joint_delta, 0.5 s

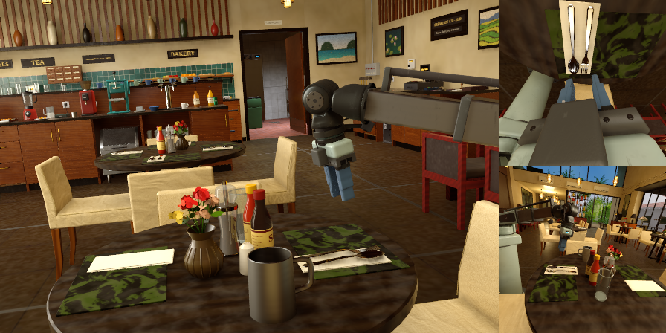R joints 85 100 151 151 -9 -107 -53, 90 -763 160, -16 11 -98, -55 -83 0, 34. Camera 1006 -337 415, -79 -58 -18, -58 81 -7

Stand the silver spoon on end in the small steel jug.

R455445525525503503667500
